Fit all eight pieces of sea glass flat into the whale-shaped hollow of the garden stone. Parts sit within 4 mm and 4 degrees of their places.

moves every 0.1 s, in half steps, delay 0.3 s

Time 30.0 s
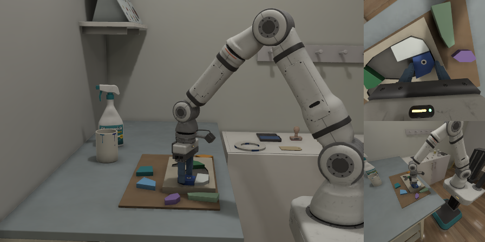C513 R505623556501600500459500409053e561498524

R498500499500500500510
R500500500500500500505
R500500500
hold
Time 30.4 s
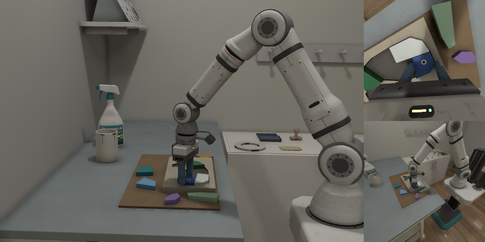C513 R505624556501600500459500409056e561498524

hold
hold
R500496500
R500490500
R501480498
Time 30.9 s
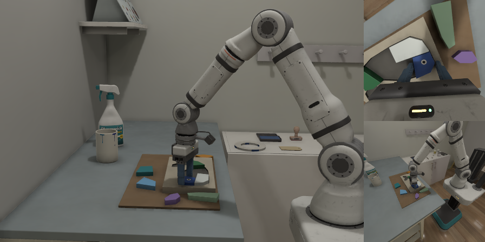C513 R505624556501600500459500409058e561498524

R501474498500498500500
R498472496502492501484
R494474487502478504500
R490480475502460508500
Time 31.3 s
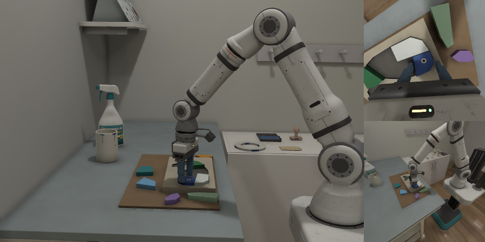C513 R505620556501600500459500409058e563497523

R482490461502436515500
R477498450500420519500
R476500440497412520500
R474500439495408520500
